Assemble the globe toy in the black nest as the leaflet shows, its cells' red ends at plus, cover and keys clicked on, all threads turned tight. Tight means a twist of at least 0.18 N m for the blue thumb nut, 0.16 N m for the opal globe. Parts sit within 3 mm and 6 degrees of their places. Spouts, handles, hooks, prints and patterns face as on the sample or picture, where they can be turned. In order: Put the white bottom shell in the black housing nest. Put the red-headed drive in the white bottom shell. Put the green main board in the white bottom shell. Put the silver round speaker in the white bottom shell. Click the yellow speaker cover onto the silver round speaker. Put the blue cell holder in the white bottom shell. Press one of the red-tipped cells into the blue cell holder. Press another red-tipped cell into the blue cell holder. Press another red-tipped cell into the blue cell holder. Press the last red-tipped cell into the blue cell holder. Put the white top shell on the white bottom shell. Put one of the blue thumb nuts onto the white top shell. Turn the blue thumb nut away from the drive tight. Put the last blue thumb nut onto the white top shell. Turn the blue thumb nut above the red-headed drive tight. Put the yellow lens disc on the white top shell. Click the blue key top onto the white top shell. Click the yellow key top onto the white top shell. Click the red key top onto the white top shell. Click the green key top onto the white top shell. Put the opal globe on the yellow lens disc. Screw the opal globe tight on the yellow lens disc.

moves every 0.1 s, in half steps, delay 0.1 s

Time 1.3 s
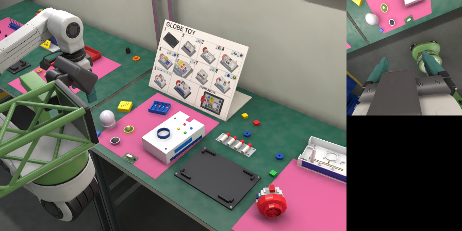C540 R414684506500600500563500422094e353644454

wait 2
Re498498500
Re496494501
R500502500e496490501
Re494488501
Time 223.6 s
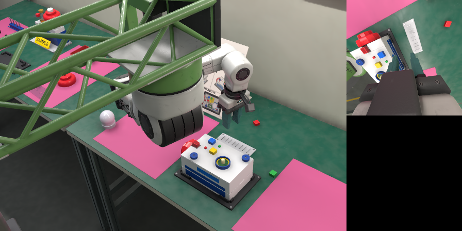C540 R534729515494600505583502555034e458669488

R569558591495524495500e588502525
R566572588497524496500
R564578586499522496500
R558574577499520496500
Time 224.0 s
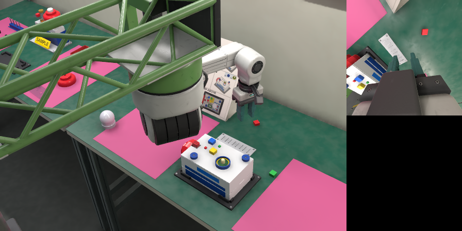C540 R546740531497600502591502542034e473669492

R551566572499520496500
R541558562499516496500
R530554543499512496500
R517540525500508498500
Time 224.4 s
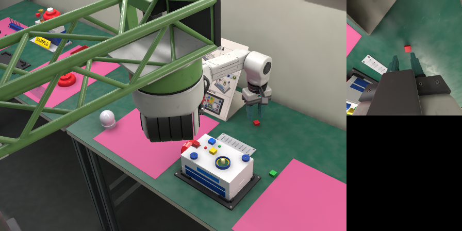C540 R557753545500600500595501531034e496670492

R506520511
hold
hold
hold
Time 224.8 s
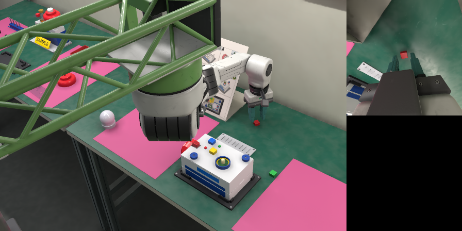C540 R558757547500600500596500528034e504670491

hold
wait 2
R500508500
R500516500
R500524500
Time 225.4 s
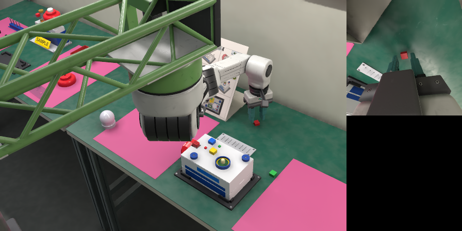C540 R558758547500600500596500528034e506671491

R500526500502500500500
R500518500
hold
R500500500
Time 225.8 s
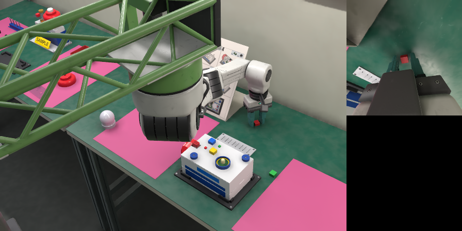C540 R558762547500600500596500528034e508672489

R500500500500500500474
hold
hold
hold
hold
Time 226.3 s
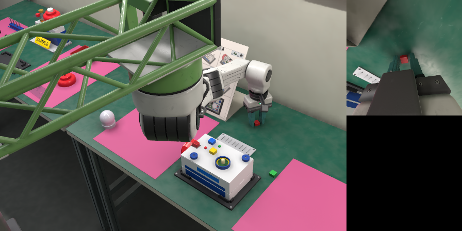C540 R558762547500600500596500528022e508672489

hold
hold
hold
R497480496500498500500
R492462491
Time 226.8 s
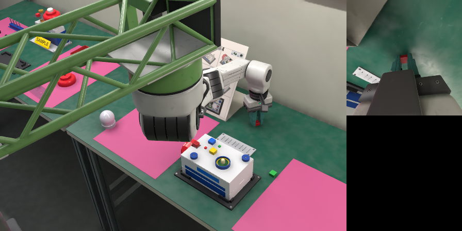C540 R558762547500600500596500528019e506672490

R476448478500494500500
R463446462500488500500
R453440449498484500500
R445430439498482500500
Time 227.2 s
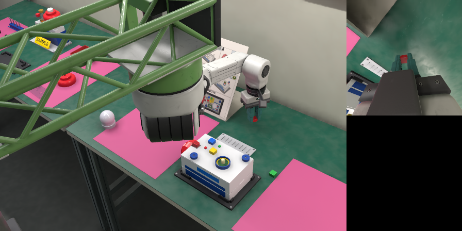C540 R553751542500600501594499534019e487673492

R437422432498482500500
R432418427498480500500
R430420425498478500500
R425434420498476500500e403500468
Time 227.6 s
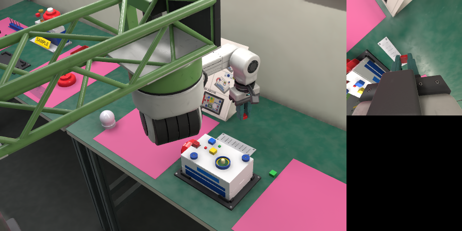C540 R540735528500600501588499547019e464674488

R420454413498474500500e403506458
R412476406498474500500e404520442
R407494401496472501500e406532425
R410512402496472501500e412536414
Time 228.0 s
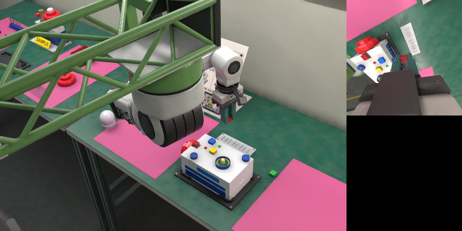C540 R525727512500600502580499560019e448675480

R419526411498474500500e423534410
R442538437498482500500
R467540463498490500500
R487526484
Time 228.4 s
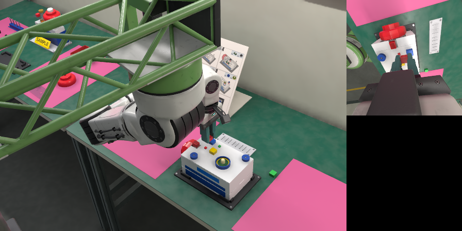C540 R509732495501600501568499573019e432682463

hold
R498500500
hold
hold
hold
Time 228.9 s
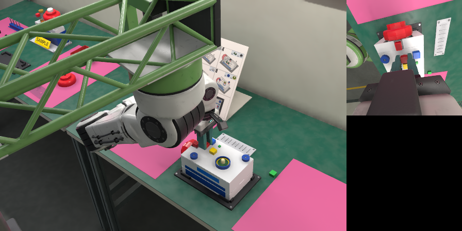C540 R507735493500600500567500574019e431684460

hold
R500510500500498500500
R500520500
R500516500
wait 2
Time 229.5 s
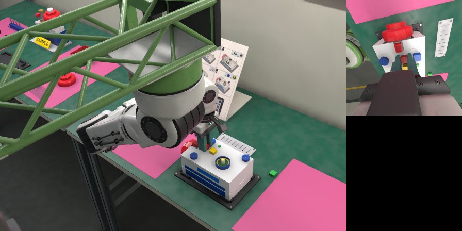C540 R507738493500600500567500575019e431685459

R500512500
R500520500
R500522500
hold
hold
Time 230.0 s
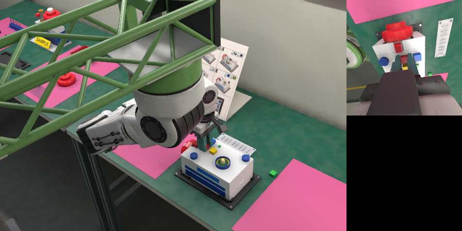C540 R507738493501600500567499575019e431685458

R500512500
R500504500500500502510
R500502500500500502505
hold
hold
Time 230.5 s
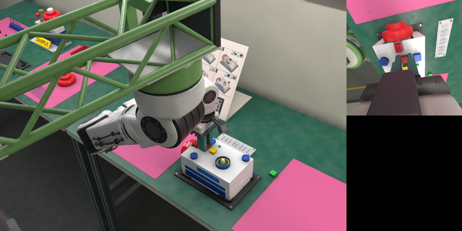C540 R507738493500600500567500574019e432685459

hold
hold
hold
hold
R500482500
